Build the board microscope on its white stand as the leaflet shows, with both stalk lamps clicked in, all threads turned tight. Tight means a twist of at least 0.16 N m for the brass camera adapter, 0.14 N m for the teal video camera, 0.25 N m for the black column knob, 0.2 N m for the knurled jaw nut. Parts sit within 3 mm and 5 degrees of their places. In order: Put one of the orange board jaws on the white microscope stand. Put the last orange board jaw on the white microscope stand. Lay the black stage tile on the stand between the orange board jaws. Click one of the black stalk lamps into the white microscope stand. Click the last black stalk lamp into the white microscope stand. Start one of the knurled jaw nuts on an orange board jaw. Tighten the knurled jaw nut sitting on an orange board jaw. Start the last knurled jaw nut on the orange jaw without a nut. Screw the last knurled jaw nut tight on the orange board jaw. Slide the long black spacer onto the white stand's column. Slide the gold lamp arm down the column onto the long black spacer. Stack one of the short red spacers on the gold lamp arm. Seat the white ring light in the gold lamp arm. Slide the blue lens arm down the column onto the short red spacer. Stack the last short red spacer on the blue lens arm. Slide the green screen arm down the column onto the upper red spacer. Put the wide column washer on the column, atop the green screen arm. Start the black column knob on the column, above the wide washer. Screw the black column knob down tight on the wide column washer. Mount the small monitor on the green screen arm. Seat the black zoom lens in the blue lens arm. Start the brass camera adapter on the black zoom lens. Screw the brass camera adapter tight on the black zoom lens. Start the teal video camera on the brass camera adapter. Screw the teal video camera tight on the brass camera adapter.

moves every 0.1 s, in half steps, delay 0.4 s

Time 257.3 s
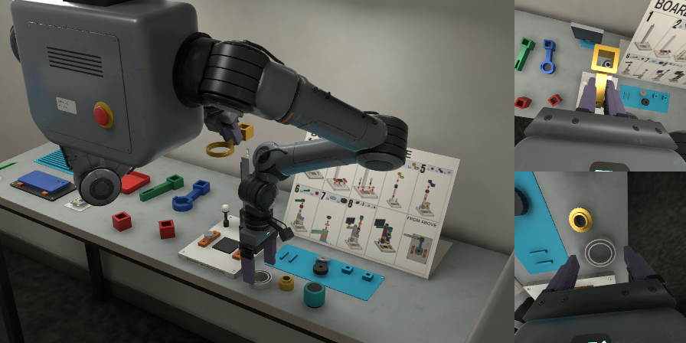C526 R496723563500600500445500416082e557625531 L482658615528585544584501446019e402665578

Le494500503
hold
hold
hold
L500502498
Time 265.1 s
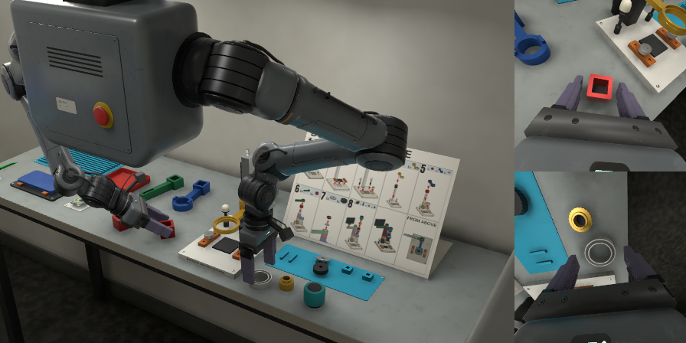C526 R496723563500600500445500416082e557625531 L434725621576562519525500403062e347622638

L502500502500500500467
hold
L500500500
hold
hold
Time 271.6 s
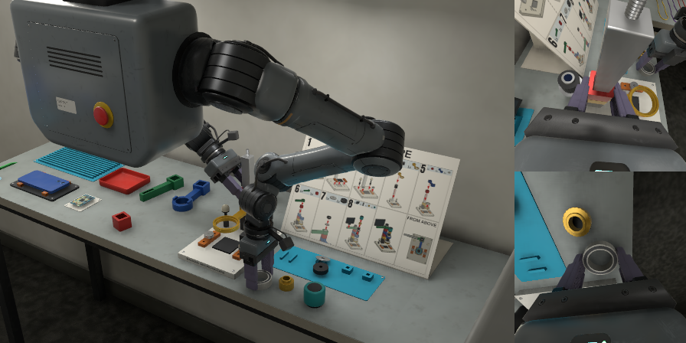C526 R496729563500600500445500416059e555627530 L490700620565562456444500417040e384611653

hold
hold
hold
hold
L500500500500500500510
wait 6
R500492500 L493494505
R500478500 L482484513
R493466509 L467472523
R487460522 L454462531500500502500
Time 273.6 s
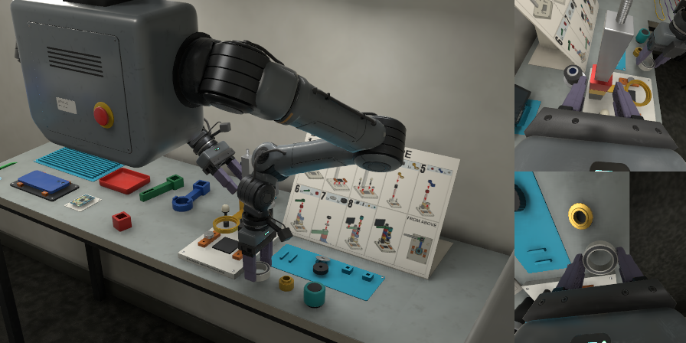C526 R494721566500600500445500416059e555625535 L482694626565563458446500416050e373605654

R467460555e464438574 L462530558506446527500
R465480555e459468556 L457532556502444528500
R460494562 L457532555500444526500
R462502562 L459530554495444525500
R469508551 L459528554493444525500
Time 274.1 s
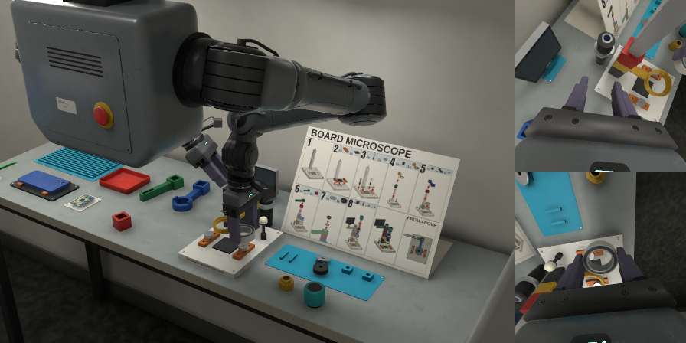C526 R485705581500600500445500416059e549610557 L473699640560579489482499402043e368603654

R482514531 L459530552491444525500
R494516513 L458530548487444524500
R501512504 L458530546485444522500
L458528544483444523500e541508502
L459526540479448521500e545508502
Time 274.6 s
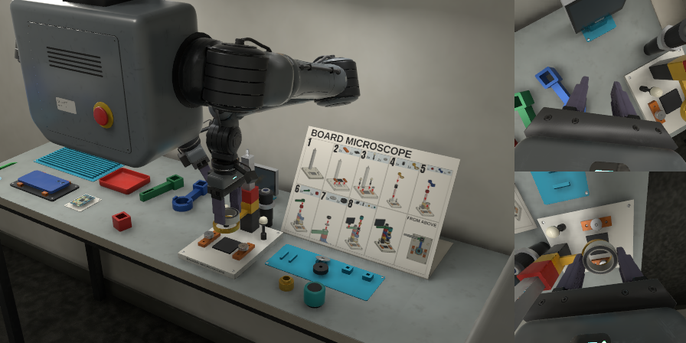C526 R476703597500600499445500416059e537606570 L461708656536592513535500406043e371605654

L465522539475452520500
R500500500 L473520526480464515500
L486516514489480508500
L493510505
L498504502498500502500
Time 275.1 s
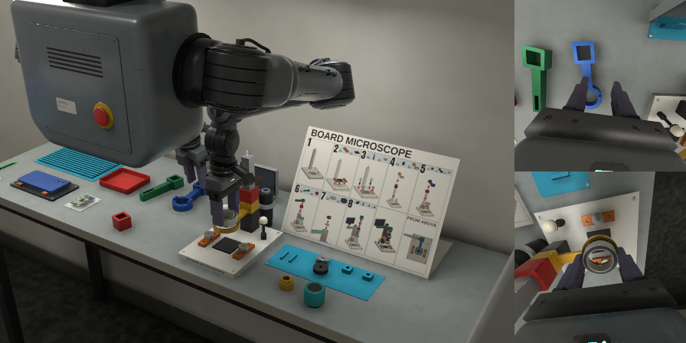C526 R475706599500600500445500416059e536608571 L449716670506600508581500441043e384608654

L500502500
L502500500500500500500
hold
R500502500
R502504500502500500500
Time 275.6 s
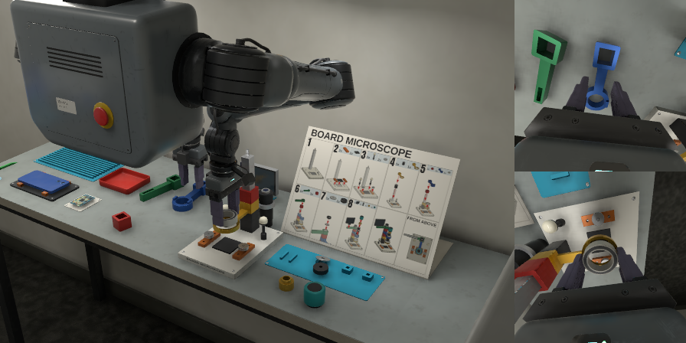C526 R475706599500600500445500416059e536608571 L446719672500600499588500452043e388610653

R502504498
R500506498
R500506500
R500506502
R500506500
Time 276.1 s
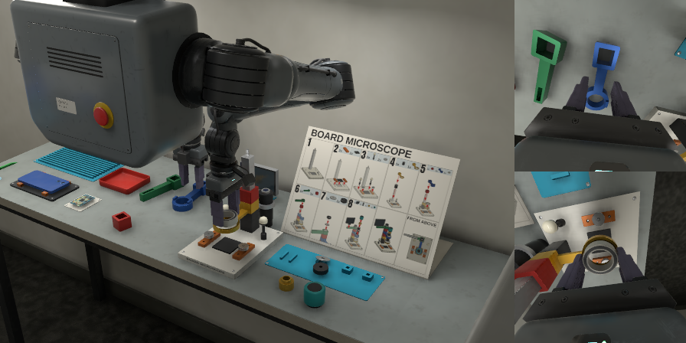C526 R475706599500600501445501416059e536608570 L446719672500600500588500453043e387610653

hold
hold
R500498502500500500510
hold
hold
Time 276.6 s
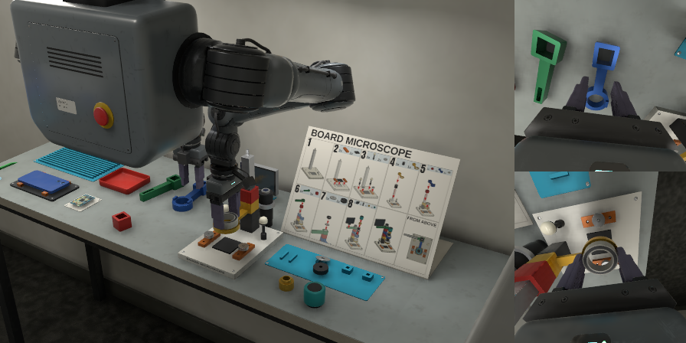C526 R475708599500600501445501416059e536609570 L446719672500600500588500452043e387610653

hold
hold
hold
hold
R500490500 L500508500
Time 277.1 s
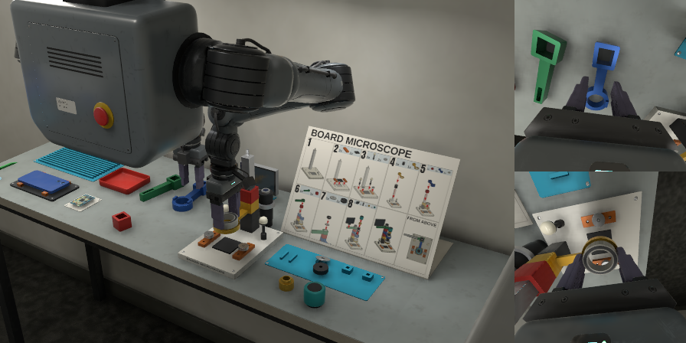C526 R475708599500600501445501416069e536609570 L446719672500600500588500453043e387610653

R500472500 L500520502
R515466494500508500500e513462504 L500530500
R537470487497520496485e524452499 L500538500
R562482481493536495500e536470481 L502534500
R579496475489550495500e548484465 L500524500500500500467
R587512474490560497500e549490459 L500514500
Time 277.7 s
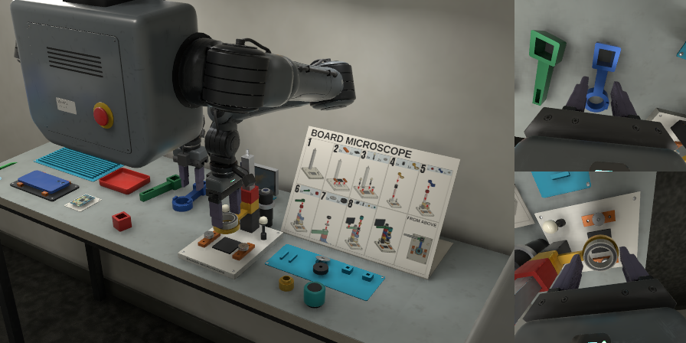C526 R475705599500600501445501416069e536608570 L446721673500600500588500453043e388611653

R588526478492562497500
R586534482492562497500 L500500500
R584540482492564499500
R582540482492564501500
R584540482490562501500
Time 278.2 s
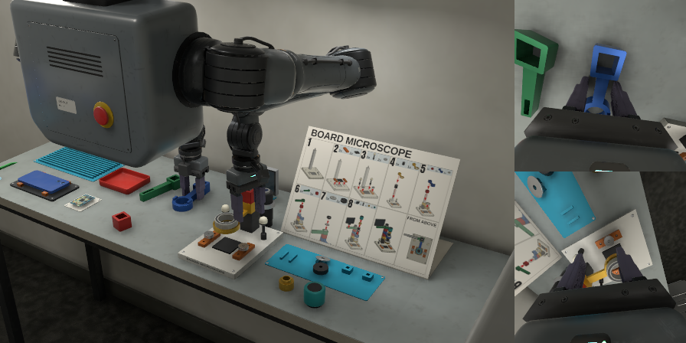C526 R492702593502600494418498443054e547600564 L446729673500600499588500452043e391615651

R583540484490562503500e526516452
R581540485492562503500e522514455
R574538483493558505500e516516459
R563530487493548505500
R543522492496532503500
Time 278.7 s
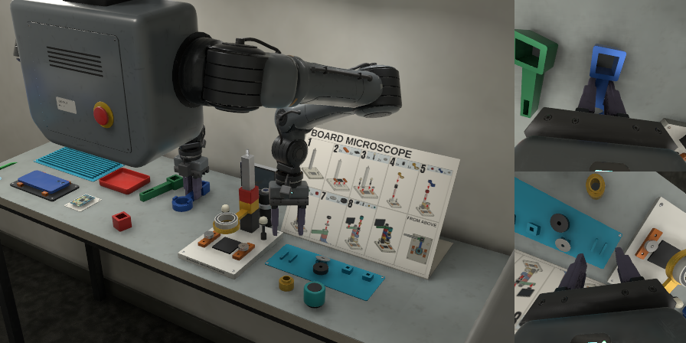C526 R516713588496599485400496502054e557606549 L446729673500600499588500452020e391615651

R522518497498516502500
R508512499498506502500
R502504502500502500500
hold
hold
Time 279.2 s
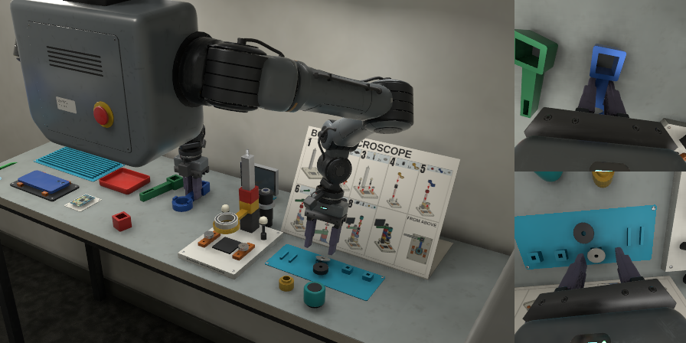C526 R535722584484597483413494549054e561610539 L446729673500600499588500452020e391615651

L500498500
L500486500
L504470497
L512452484
L521436465500502500500
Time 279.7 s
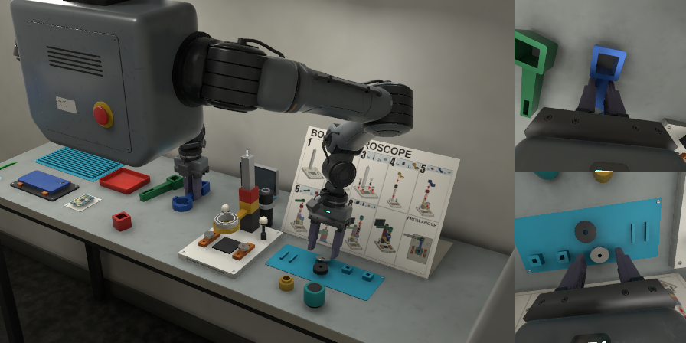C526 R536723584483597483414494551054e560611539 L446729673500600499588500452020e391615651

R500500500 L533424445
L541416432500502500500
L542412427500504500500
L542408425e526452512
L544406425498502500500e538438513
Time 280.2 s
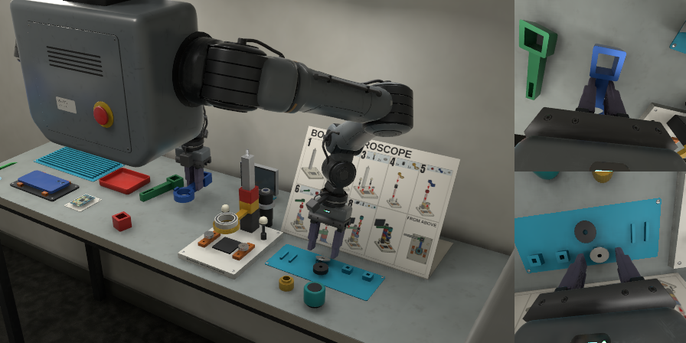C526 R536723584483597483414494551054e560611539 L450715665500600500588500452020e388609654

L546408425498504500500e556416510
L546410423e567398505
L544408423500504502500e568398496
L544408423e565404487
L544410425498502500500e563404477
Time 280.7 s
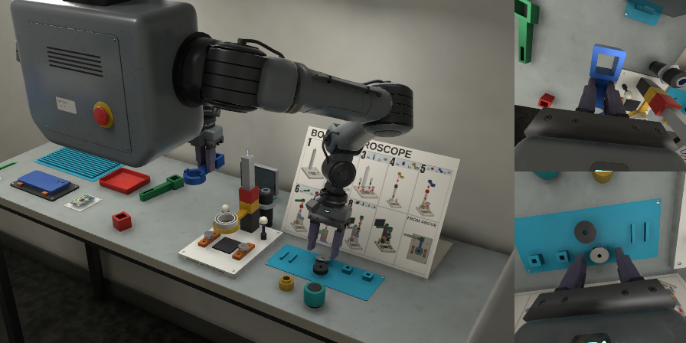C526 R536723584483597483414494551054e560611539 L461692646501600500586500450020e392599656

L546418425498504500500e566406466
L550428426e564432465
L549456432500504502500e564470467
L543486445500504500500e557494472
L526522468e536512485
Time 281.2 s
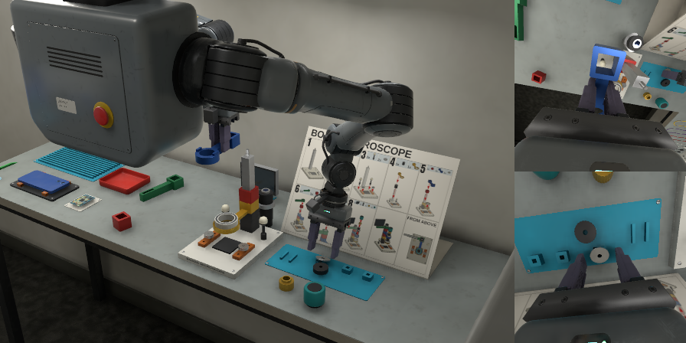C526 R536723584483597483414494551054e560611539 L474665623500600500584500446020e413566652

L511544490498502500500
L502542500
L500526502
L500512500
hold
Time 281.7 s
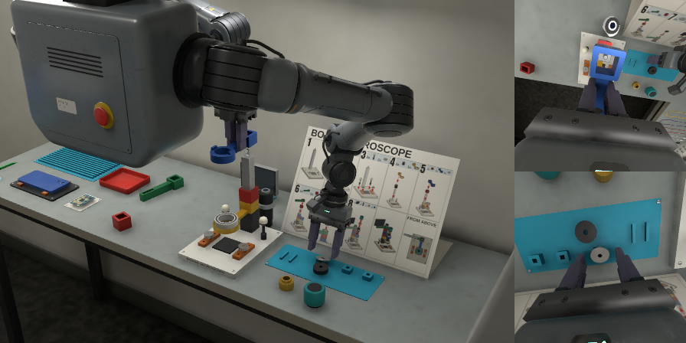C526 R536723584483597483414494551054e561611539 L483663611500600500583500444020e425563646

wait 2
L500500500
L500504502
L498506502
L498506500
L500508500
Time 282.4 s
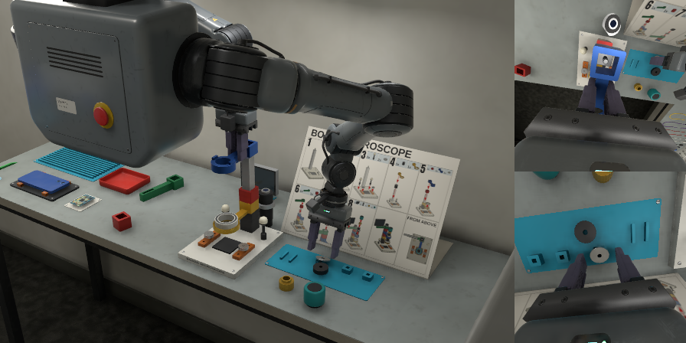C526 R536723584483597483414494551054e561611539 L483669611500600500583500444020e427568646

L502510500
L502508500
L500506500
L500506500
hold
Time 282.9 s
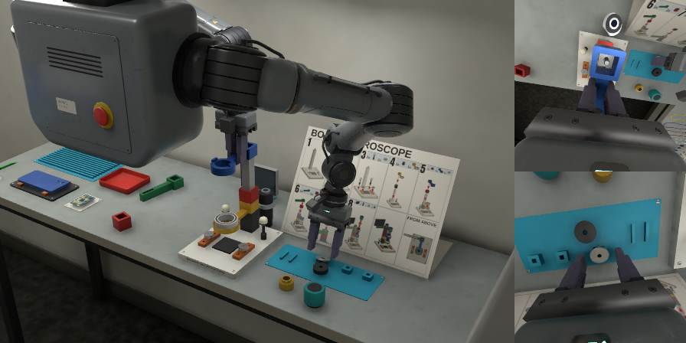C526 R536723584483597483414494551054e561611539 L483671611499600500583500444020e427569646

hold
hold
L500514502
L500532502
L500550500
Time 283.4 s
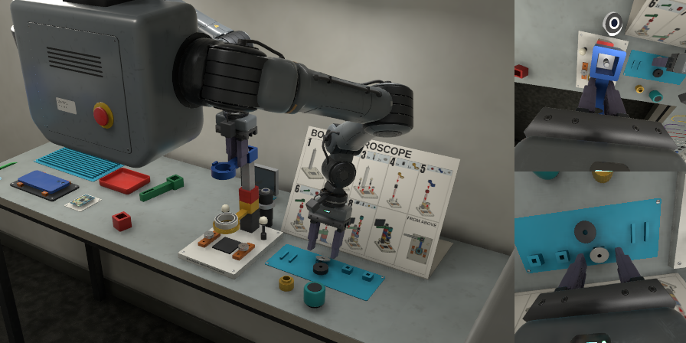C526 R536723584483597483414494551054e561611539 L483673611499600500583500444020e427571646

L500562500
L500568500
L500564500
L500544500
L500522500
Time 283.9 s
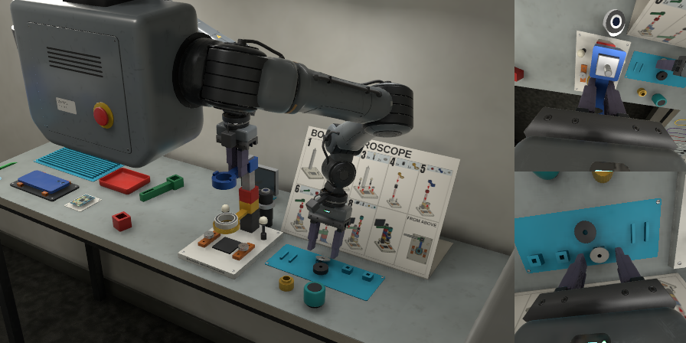C526 R536723584483597483414494551054e561611539 L483681611499600500583500444020e429575646

hold
hold
L500500500
hold
L500500500500500500510
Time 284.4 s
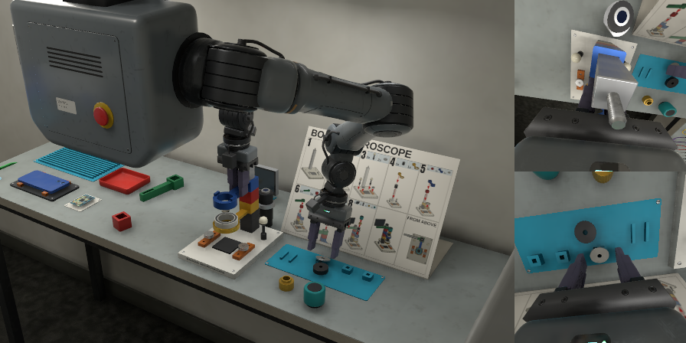C526 R536723584483597483414494551054e561611539 L483694611500600500583500444020e431585645

hold
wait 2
L500498500
L500482500
L496464501e493472505
L485458508e483462510
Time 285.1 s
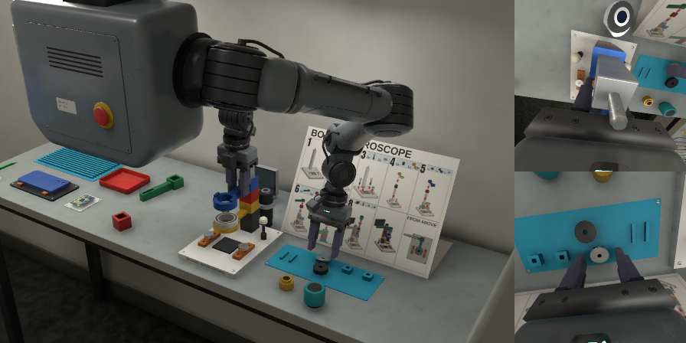C526 R536723584483597483414494551054e561611539 L483694611500600500583500444030e431585645

L466464515500502500500
L439484525500504500500
L412508535500506500533
L396526535500510500500
L391536531500510500500
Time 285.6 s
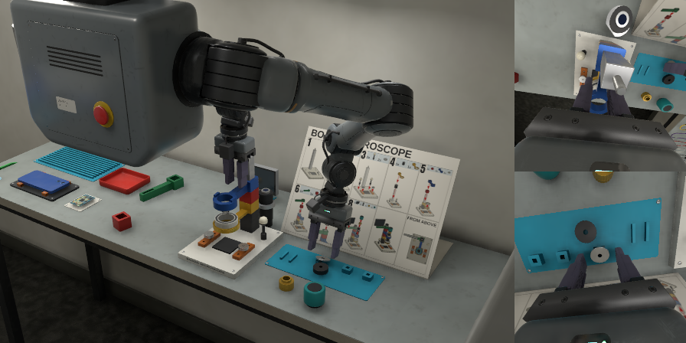C526 R536723584483597483414494551054e560610539 L479686613500600500582500443030e427578647

L390544526500510500500
L392548521500512500500e396536521
L390550520498512502500e382554511
L390550520498510502500e367564499
L392550521500510500500e365552487
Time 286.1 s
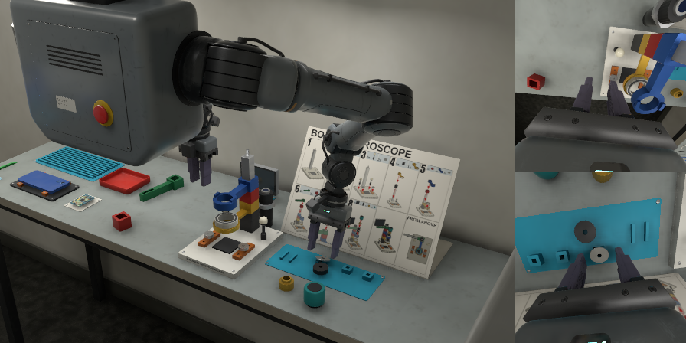C526 R536723584483597483414494551054e560610539 L452693622500600500577500437039e402580656

L390554522502510500500e367546472
L394550519502512500500e372534464
L398546520500512500500e385524456
R500500500 L412540518500508500500
L433532513500506500500
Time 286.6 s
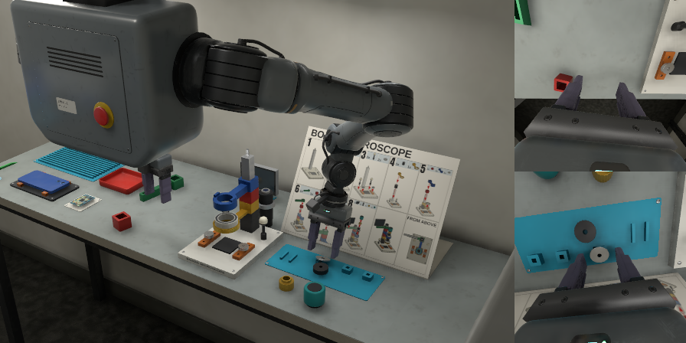C526 R536723584483597483414494551054e561611539 L424706627500600499571500430063e374593657

L461522510
L482516504500502500500
hold
L500502500
hold
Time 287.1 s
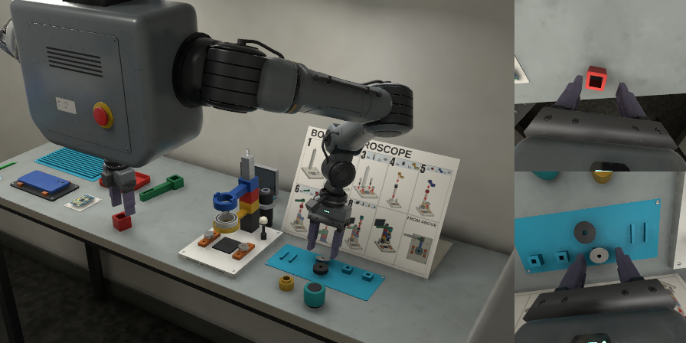C526 R536723584483597483414494551054e561611539 L400717632499600500565500424063e346598647

hold
L500512500
L500524500
L500532498
L500536500
L500530500
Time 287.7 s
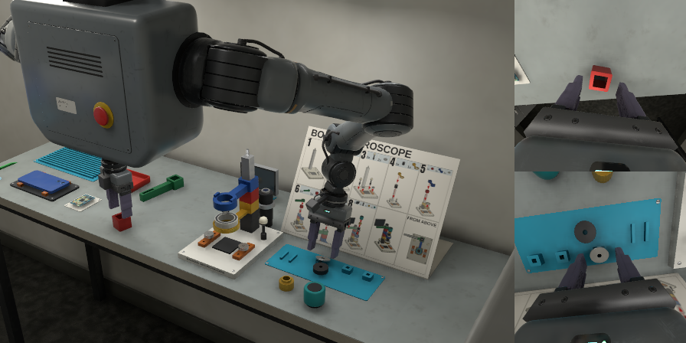C526 R536723584483597483414494551054e561611539 L399718632499600500565500424063e345598646

L500518500
L500508500
L500502500
hold
L500500500500500500467
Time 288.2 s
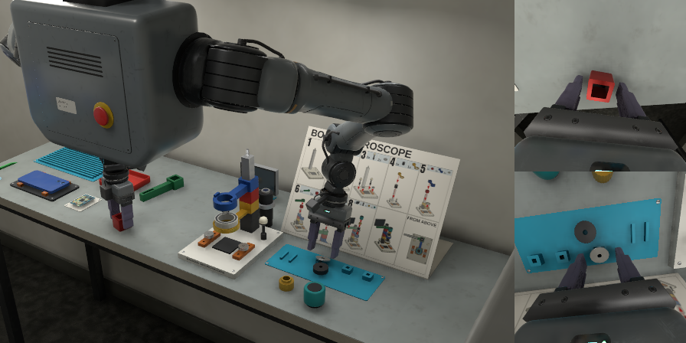C526 R536723584483597483414494551054e561611539 L399727632499600500565500424063e348603647

hold
hold
hold
hold
hold
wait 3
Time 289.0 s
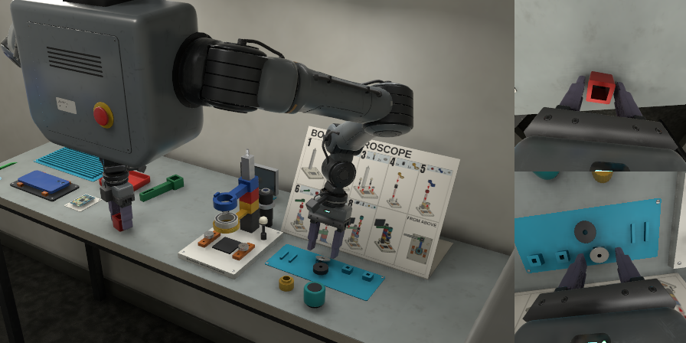C526 R536723584483597483414494551054e561611539 L399728632499600500565500424047e348603647

hold
L502484500
L506470499
L522458499500498500500
L544446496500496500500
L572436494500494500500
L590432491500492500500
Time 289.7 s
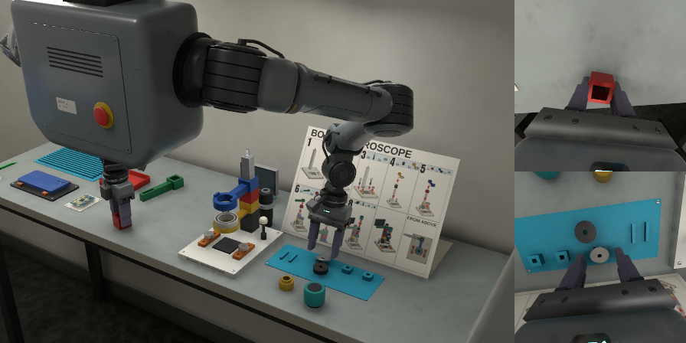C526 R536723584483597483414494551054e561611539 L399725632500600500565500424039e348603646

L596428491500492500500
L598424490500492500500
L596424491500490502500
L596424491500490502500e600472522
L598426490500492500500e600456518
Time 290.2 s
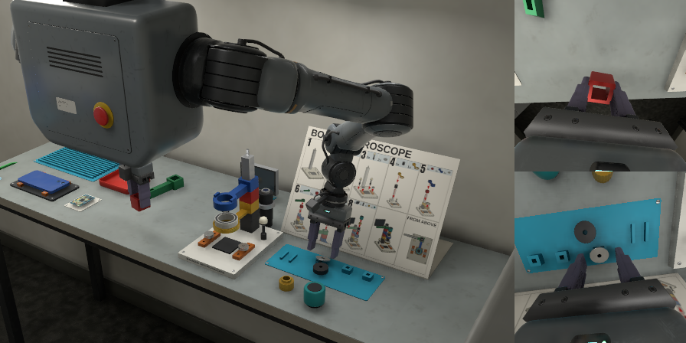C526 R536723584483597483414494551054e561611539 L419706630500600500569500428039e360599652

L598426490500492500500e603440512
L598424490500490500500e604424504
L598424490500490500500e600422492
L598424490498492500500e591420483
L595426489498492498500e587418472
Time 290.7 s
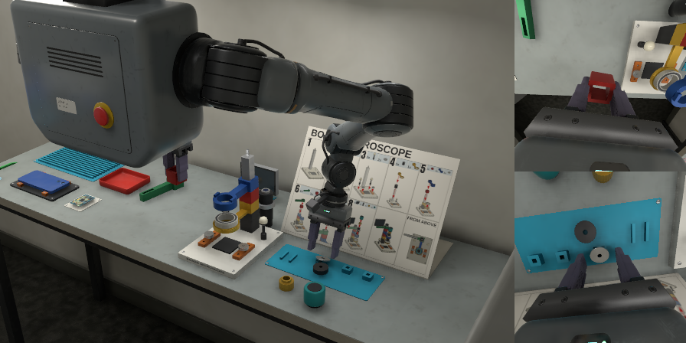C526 R536723584483597483414494551054e561611539 L444687627500600500575500433039e381592657

L595432489500492500500e584428466
L597442486500492500500e580456465
L589460483500492498500e568480468
L570484484e556484470
L541516492500498500500e543490476
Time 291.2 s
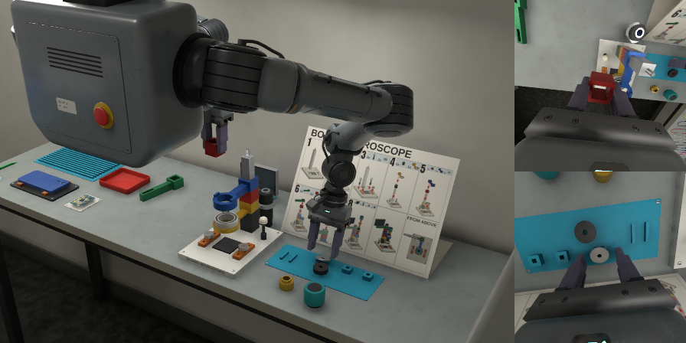C526 R536723584483597483414494551054e561611539 L471666624499600500580500440039e408570654

L518540497e527510488
L504540499e512518498
L500528500
L500512500
hold
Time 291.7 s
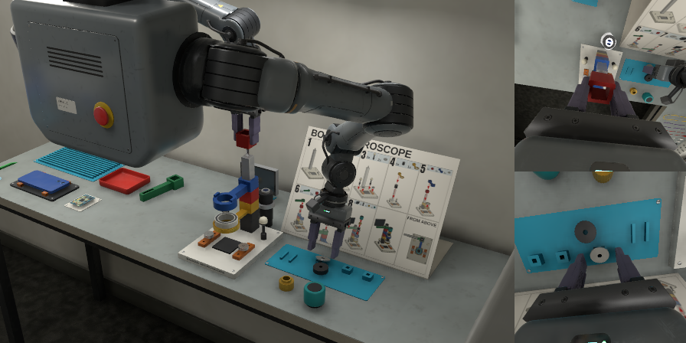C526 R536723584483597483414494551054e560611539 L489662621499600500583500444039e426562645

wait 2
L500502500
L498504500
L498506500
L500508500
L500508500
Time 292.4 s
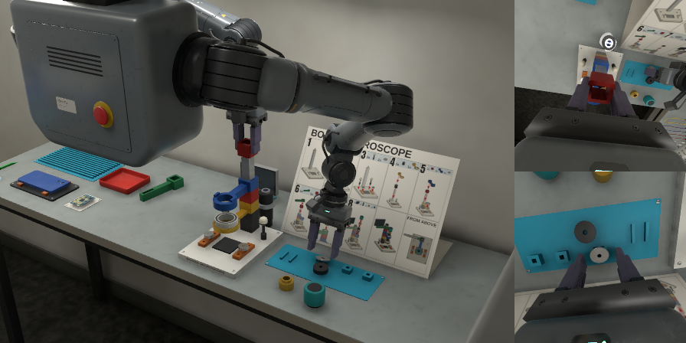C526 R536723584483597483414494551054e560611539 L489668621500600500583500444039e428566645

L500508500
L500508500
L500508500
hold
hold
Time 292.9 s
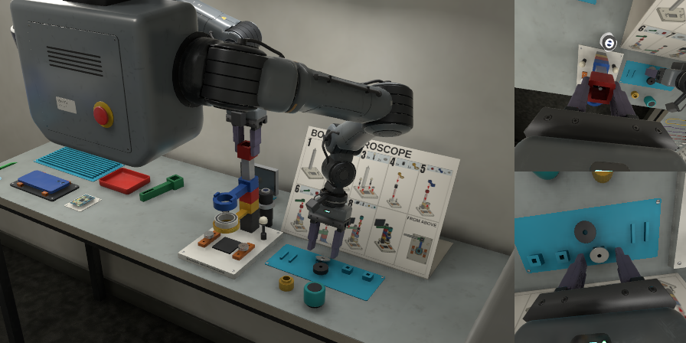C526 R536723584483597483414494551054e560611539 L489670621500600500583500444039e428567645

hold
L500516500
L500534500
L500552500
L500560500
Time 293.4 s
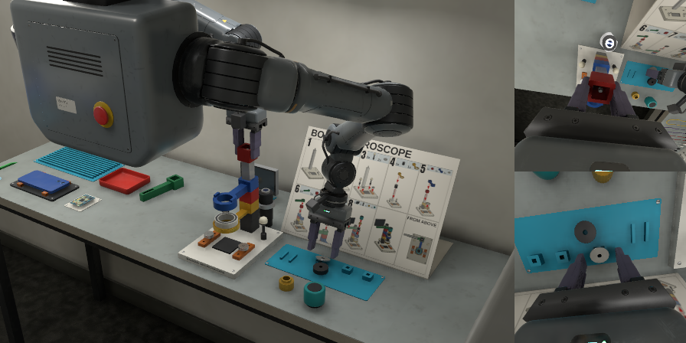C526 R536723584483597483414494551054e560611539 L489671621500600499583500444039e429568645

L500546500
L500524500
L500510502
hold
hold
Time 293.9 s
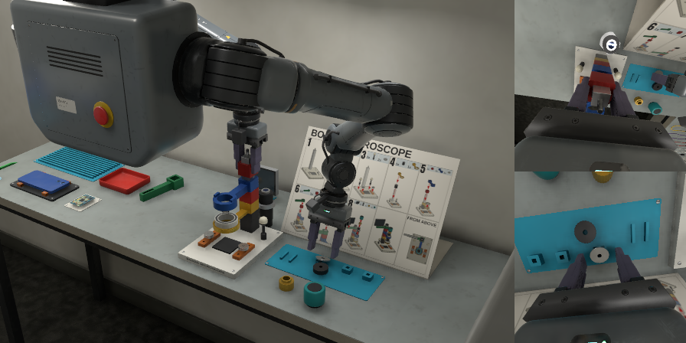C526 R536723584483597483414494551054e560611539 L489683620499600499583500444039e431575645

L500500500
hold
hold
hold
L500500500500500500510
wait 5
